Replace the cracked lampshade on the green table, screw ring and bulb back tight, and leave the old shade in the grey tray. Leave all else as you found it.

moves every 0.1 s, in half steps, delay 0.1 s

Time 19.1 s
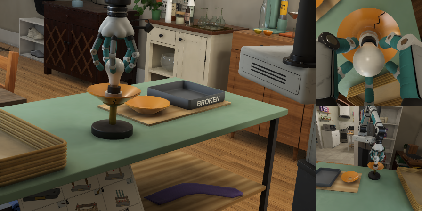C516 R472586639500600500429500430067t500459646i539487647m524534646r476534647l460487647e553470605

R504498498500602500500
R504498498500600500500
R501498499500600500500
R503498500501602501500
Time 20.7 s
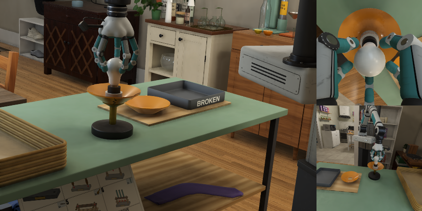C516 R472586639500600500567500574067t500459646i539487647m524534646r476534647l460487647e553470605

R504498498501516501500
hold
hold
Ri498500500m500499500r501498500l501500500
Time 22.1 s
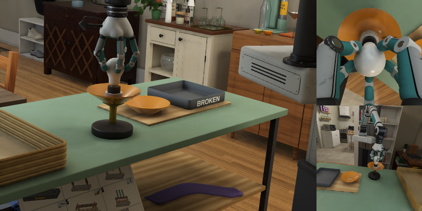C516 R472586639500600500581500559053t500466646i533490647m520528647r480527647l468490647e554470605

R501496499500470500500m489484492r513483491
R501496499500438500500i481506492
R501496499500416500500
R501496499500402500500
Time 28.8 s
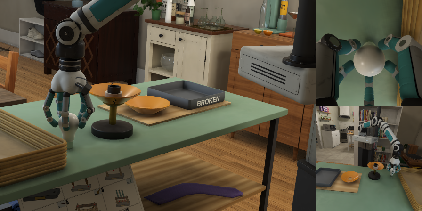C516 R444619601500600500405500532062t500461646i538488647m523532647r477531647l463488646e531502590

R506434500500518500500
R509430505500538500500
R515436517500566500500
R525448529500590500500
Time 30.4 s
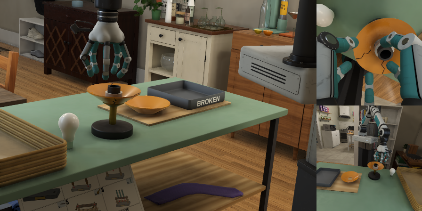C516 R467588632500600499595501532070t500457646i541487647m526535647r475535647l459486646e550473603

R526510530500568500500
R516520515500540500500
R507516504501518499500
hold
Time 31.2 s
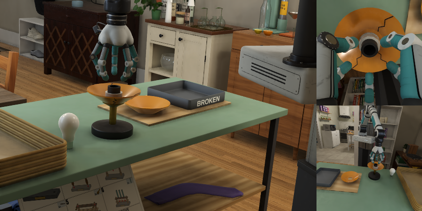C516 R472592639500600500598500478070t500457646i541487647m526535647r475535647l459486646e551473606

R501554501t500506499i491503498m494492498r506492498l508503498
R503554500t500501500i499500500m500499500r500499500l501500500
R504544498t500499500i502499500
R504528498i504499501l497499501
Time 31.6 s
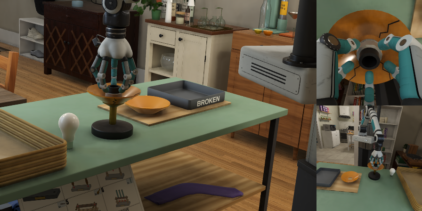C516 R472603640501600500597499477059t500461646i536488646m522530646r478530646l464488646e548479608

R501512499500500503500m501502500r499502500
hold
Rm500501500
hold
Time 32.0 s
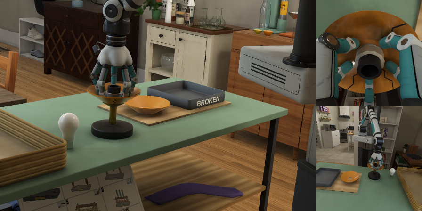C516 R472607640500600500597500477066t500459646i539487647m524533646r476533646l461487647e546480609

Rt500501500i498501500m499499500r501499500l502501500
Rt500504500i495502500m497496500r503496500l505502500
hold
Rt500504500i495501500m497496500r503496500l505502500
Rt500504500i495501500m497496500r503496500l505502500
Rt500504500i495501500m497496500r502496500l505501500
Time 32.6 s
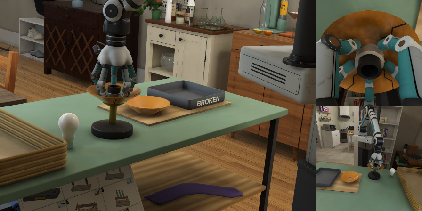C516 R472607640500600500597500477057t500463646i535489647m521530646r479530646l466489647e546480609

Rt500504500i495502500m497496500r502496500l505501500
Rt500504500i495502500m501500500r503496500l505501500
Rt500504501i499500500m500501500r500501500l500500499
Rt500502499i495502498m496495498r503496498l506502498
R504498498t500507496i486504494m490487494r508489494l514504494
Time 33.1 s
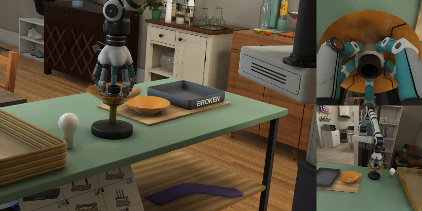C516 R472607640500600500597500477051t500468647i531490648m520528647r480527647l469490647e546480609

Rt500513494i479507490m487481491r513482491l521507491
R503496500500498500500t500514494i478508489m486482490r513482490l522507489
R503496500500482500500
R501496499500464500500
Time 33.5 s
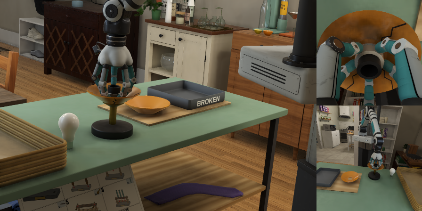C516 R472607640500600500598500480046t500469646i529490647m519526646r481525646l470490646e546480609

R501496499500458500500r513484491
R503496500500452500500
R504496498501434501500
R504496498501416501500
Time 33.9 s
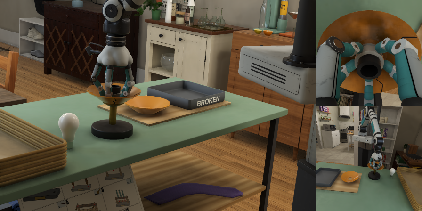C516 R472607640500600500599500516046t500469646i529491646m518526646r481525646l470490646e546481609

R503496500500406500500
R503496500500400500500
R503496500500398500500
R503496500500398500500
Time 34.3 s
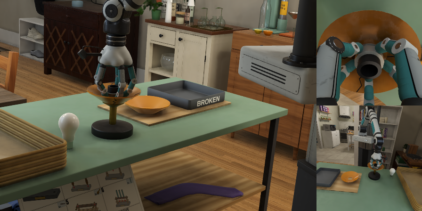C516 R472607639500600500563500578046t500469646i529491646m518526646r481525646l471490646e546480609

R503496500500396500500
R503496500501396501500
R503496500501398501500
R503496500500398500500
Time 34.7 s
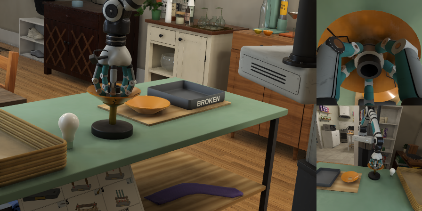C516 R472607639500600500489500599046t500469646i529491647m518526646r481525646l471490646e546480608

R503496500500398500500
R503494500500398500500i479506490m487483491r514485491l521508490
R503494500500396500500
R503496500500396500500
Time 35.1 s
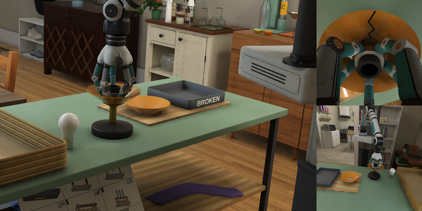C516 R472607639500600500422500562046t500469646i529490647m519525646r481525646l471490646e546480609

R503496500501398501500
R501494499500398500500
R501494499500396500500
R501496499499396501500
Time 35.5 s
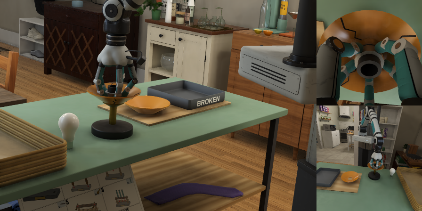C516 R472607640500600500401500488046t500469646i529490647m519525646r482525646l470490646e546480608

R501496499500398500500
R501494499500398500500
R501496499500396500500
R501496499500398500500
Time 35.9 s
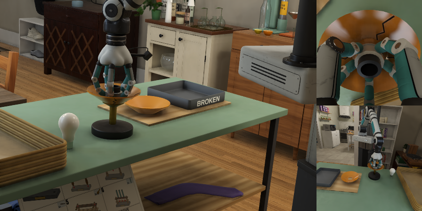C516 R472607640500600500438500421046t500469646i529490647m519525646r482525646l471491646e547480609

R501494499500398500500
R501494499499396501500
R501494499499396501500
R501494499501398501500t500514494i479508489r513484491l521507490
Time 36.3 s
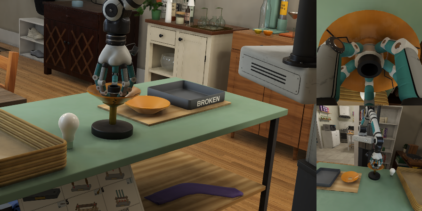C516 R472606640500600499513499401047t500469646i529490647m519525646r482525646l471491646e547480609

R501496499501398501500
R501496499500408500500
R503494500500422500500
R504496498500450500500
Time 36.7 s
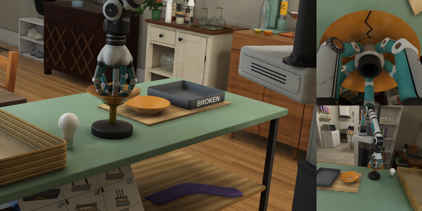C516 R472606640500600500576500435047t500469646i529491647m519526646r481525646l471491646e547480608

hold
hold
Rt500512495i482506492m488486492r512486493l519506492
R503496497500502500500t500505498i492503497m495494497r505494497l508502497
Rt500499500i500501500m500500501r499500500l500500501
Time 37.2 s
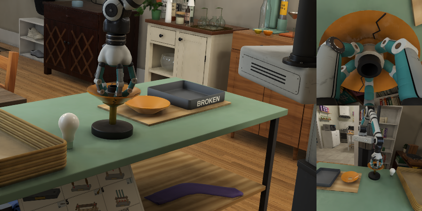C516 R472606640500600500584500446047t500469646i529490647m519526646r481525646l470491646e547480608

Ri501500500m500501500l499500500
Rr499500500
R503498500500506500500t500500499i500500499m500500499r500501499l499500499
R503498500500534500500t500498499i501500499m501501499r499502499l498499499
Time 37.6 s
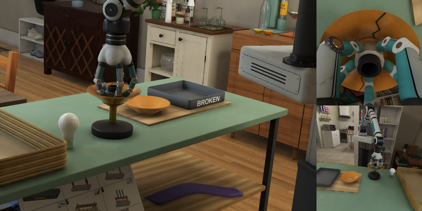C516 R472606640500600500584500445051t500467646i531490647m520527647r480527646l469490647e547480608

R503498500500566500500t500494500i507498500m503505500r497505500l493498500
R503498500501588501500t500493501i509498500m503506500r496505501l493497500
R504498498501596501500i506498500m502504500r497504501l495498500
R503496497500600500500i502499500l499499500
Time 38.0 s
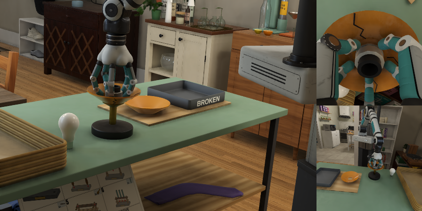C516 R472606640500600500544500410062t500461646i538488647m523532647r477531646l462488647e547480608

R501496499500600500500
R501498499500600500500
R503498500500600500500
R503498500500600500500
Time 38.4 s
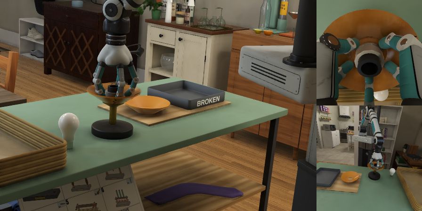C516 R472606639500600500469500405064t500460646i538487647m523532646r476532647l462487647e547480608

R504498498500600500500
R504498498500600500500
R501496499500600500500
R501496499500602500500
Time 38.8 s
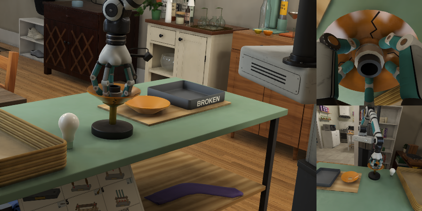C516 R472606640500600500412500453064t500460646i538487647m523532646r476532647l462487647e547480608

R503498500500602500500
R504498498500600500500
R504498498501600501500
R501498499501600501500
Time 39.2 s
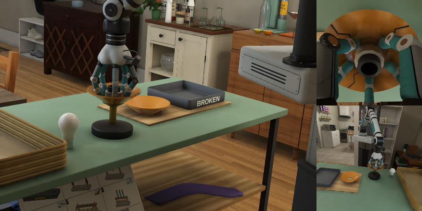C516 R472606640500600500404500529064t500460646i538487647m523532646r476532647l462487647e547480608

R501498499499600501500
R503498500499600501500
R503496500500600500500
R503496500500600500500
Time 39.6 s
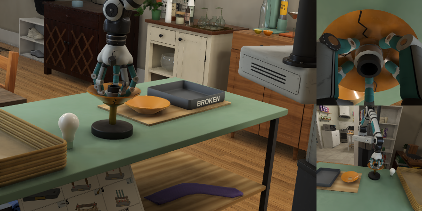C516 R472606640500600500451500587064t500460646i538487647m523532646r476532647l462487647e547480609

R503498497500598500500
R504498498500588500500
R503498500500568500500
R503498500500536500500
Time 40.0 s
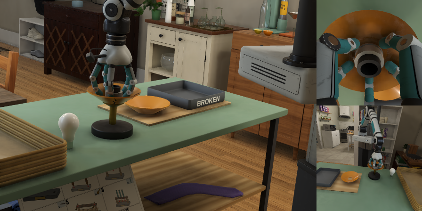C516 R472606640500600500519500598064t500460646i538487647m523532646r476532647l462487647e547480608

R501498499500512500500
hold
hold
R504496498t500502500i497501500m499498500r502498500l502501500
Rt500505500i495502500m497496500r503496500l505502500
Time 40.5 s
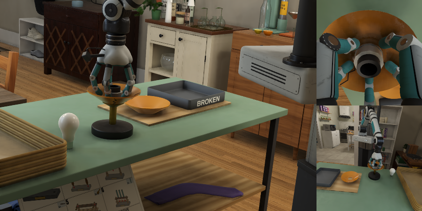C516 R472606640500600500529500596064t500460646i538487647m523532646r476532647l462487647e546480609

Ri495502500r503496500
Rt500505500i495502500m497496500r503496500l505502500
Rt500505500i495502500m497496500r503496500l505502500
Rt500505500i495502500m497496500r503496500l505502500
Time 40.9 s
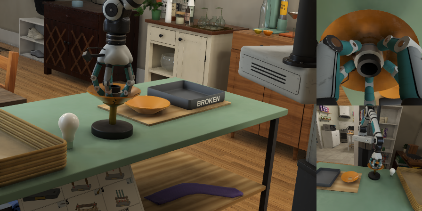C516 R472606640500600500529500596054t500465646i533489647m521529646r479528647l467489647e547480608

Rt500502500i498501500m497496500r503496500l501500500
Ri497501499m499498499r502498499l503501499
Rt500507497i489503495m494492496r506491495l511503495
Rt500513494i481506491m490486492r511484491l519506491
R501498499500490500500t500516493i478507489m488483490r513482489l522507489
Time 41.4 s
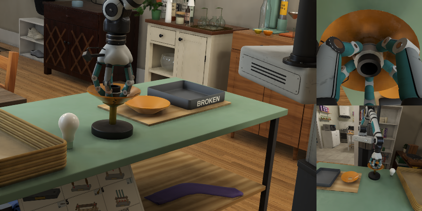C516 R472606640500600500529500596048t500468647i531490647m518526646r481526647l469490647e547480609

R501496499501458501500r513482490l521507490
R503496500501428501500i479506490
R503496500500410500500
R503496500500402500500i479505490
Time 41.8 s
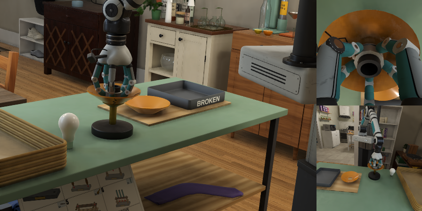C516 R472606640500600500499500600046t500469646i530491646m518525646r482525646l470490646e547480608

R503496500500400500500
R503496500500400500500
R501496499500400500500
R503496500500398500500
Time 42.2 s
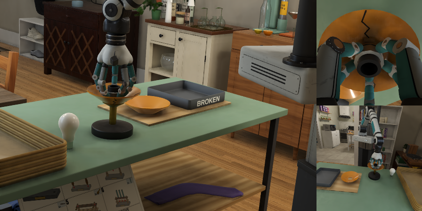C516 R472606640500600500431500572046t500469646i530491646m518525646r482525646l470490646e547480608

R503496500500398503500
R503496500500400503500
R503496500500400500500
R501496499500398500500
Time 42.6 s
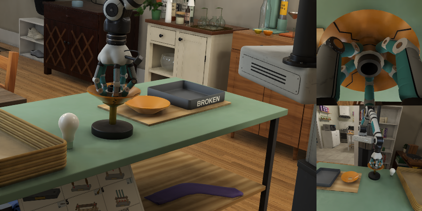C516 R472606640500600500400500503046t500469646i530491646m518525646r482525646l471490646e547480609

R501496499500398500500
R503496500501400501500
R503494500501400501500i478505490r511482490l520508490
R503494500500400500500
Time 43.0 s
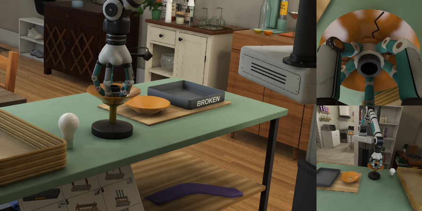C516 R472606640500600500427500432046t500469646i530491646m518525646r482525646l471490646e547480608

R503496500500398500500
R503496500500398500500
R501494499500400500500
R501494499500400500500
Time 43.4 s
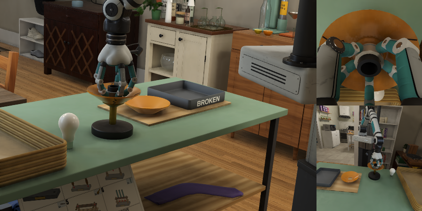C516 R472606640500600500496500400046t500469646i530491646m518525646r482525646l470490646e547480608

R503494500500398500500
R503494500499404501500
R503496500499414501500
R501496499500436500500
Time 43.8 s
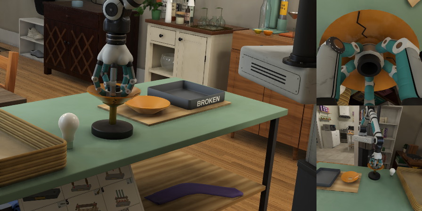C516 R472606640500600500565500424046t500469646i530491646m518525646r482525646l470490646e547480608

R501496499500468500500i478504490
hold
hold
R501496499500504500500t500512495i482503493m491486493r509485493l516506493
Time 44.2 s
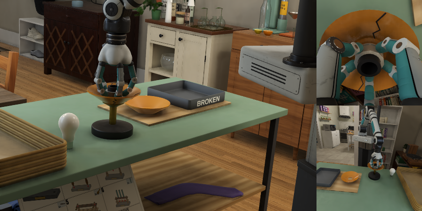C516 R472606640500600500585500447046t500469646i530491646m518525646r482525646l470490646e547480609

Rt500505498i493501498m496495498r504494498l506503498
Rt500499500i500501500m500501500r499500500l500499500
Ri501500500r499500500l500499500
Rt500499500l499499500
R503498500500506500500t500499500m500500499r499500500
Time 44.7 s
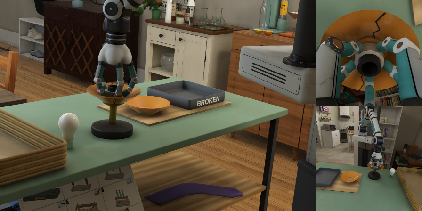C516 R472606640500600500584500446050t500468646i532491647m519527646r481527647l469490646e547480608

R503498500500536500500t500497499i502499499m501501499r498501499l498499499
R504498498500568500500t500494500i506497499m504505500r496505499l494498500
R503498497500586500500i506498500m504506500r495505499
R503498497500596500500t500496501m503505501r497504501
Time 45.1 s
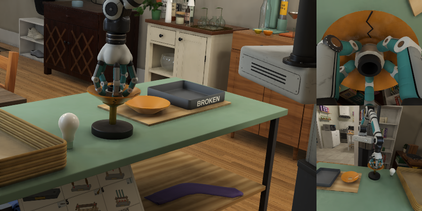C516 R472606640500600499567500426055t500464646i534489646m521528646r479529646l467489646e547480609

R503498500500600500500m501502500
R503498500500600500500
R503498500500600500500r500499500l499500500
R504498498500600500500m500500501
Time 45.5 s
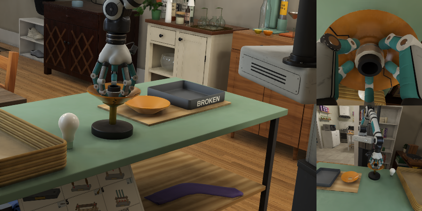C516 R472606640500600500498500400064t500461647i538488646m523532646r476533647l463488646e547480609

R504496498500600500500
R501496499500600500500
R501498499500600500500
R501498499500600500500
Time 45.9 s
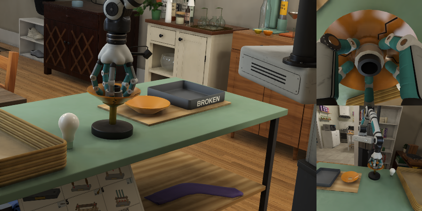C516 R472606640500600500429500430064t500461647i538488646m524533647r476532647l462488646e547480608

R504498498500600500500
R504498498500600500500
R503496500500602500500
R501496499500602500500
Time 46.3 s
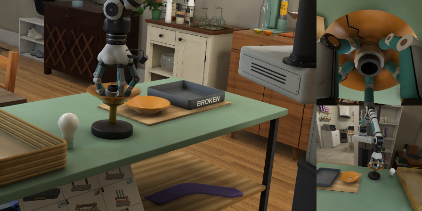C516 R472606640500600500400500499064t500461647i538488646m524533647r476532647l462488646e547480608

R501498499500600500500
R503498500500600500500
R504498498499600501500
R504498498499600501500
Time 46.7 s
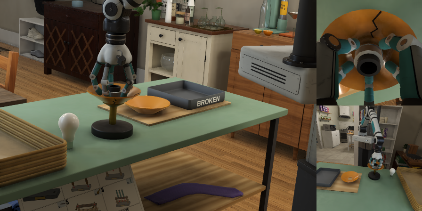C516 R472606640500600500428500570064t500461647i538488646m524533647r476532647l462488646e547480608

R503496500500600500500
R503496500500598500500
R503498497500588500500
R501498499500568500500
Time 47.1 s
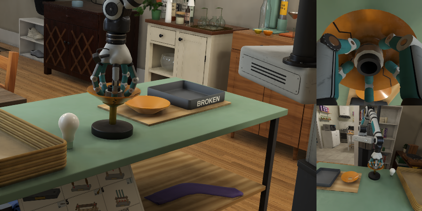C516 R472606640500600500497500600064t500461647i538488646m524533647r476532647l462488646e547480608

R503498500500536500500
hold
hold
Rt500501500m499499500r501499500
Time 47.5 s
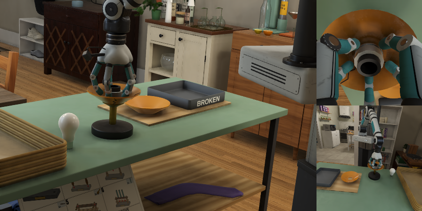C516 R472606640500600500529500596064t500461647i538488646m524533647r476532647l462488646e547480609

Rt500505500i496501500m497496500r503496500l504501500
Rm497495500r504496500
Rt500505500i496501500m497495500r504496500l504501500
Rt500505500i496501500m496495500r504496500l504501500
Rt500505500i496501500m496495500r503495500l504502500
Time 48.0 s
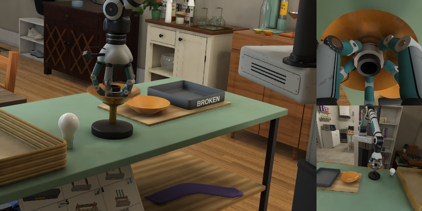C516 R472606640500600500528500596054t500466647i534489646m521528647r479529647l466489646e547480608

Rt500500499i496501500m496495499r503495499l504502500
Rt500500499i496501500m499499499r500499499l505502500
Ri499500500l500499500
Rt500508498i494502497m494492496r505493497l506502497
Rt500513496i487505494m489485493r510486494l514505494
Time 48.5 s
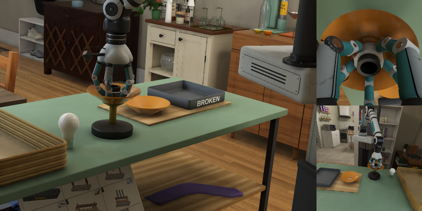C516 R472606640500600500528500596049t500467647i530490646m519526647r481526647l469490647e547480609

Rt500518493i480507490m485480489r514481489l521507490
hold
R503496497500476500500t500516493i481506491r514482490
R503496497501442501500
R503496497501418501500
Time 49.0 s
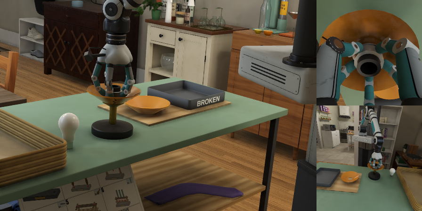C516 R472606640500600500515500599046t500468646i529491646m518525647r482525646l470490646e547480609

R503496500500406500500
R503496500500402500500
R503496500500400500500
R503496500500398500500
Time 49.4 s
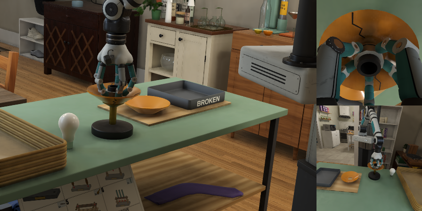C516 R472606640500600500446500584046t500468646i529491646m518525647r482525646l470491646e547480608

R503496500500398500500
R503496500500400500500
R503496500500400500500
R503494500500398500500
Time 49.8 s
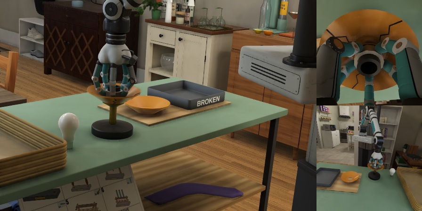C516 R472606639500600500402500522046t500468646i529491646m518525647r482525646l470491646e547480608

R503494500500398500500
R503496500500400500500
R503496500501400501500
R503494500499400501500
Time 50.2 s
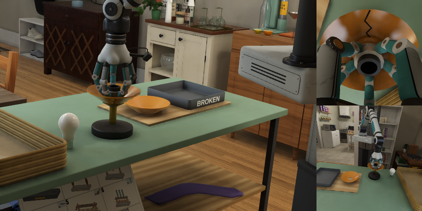C516 R472606639500600500415500447046t500468646i529491646m518525647r482525646l470491646e547480608

R503494500500398500500m484482489
R503494500501398501500
R503494500500400500500
R501494501500400500500
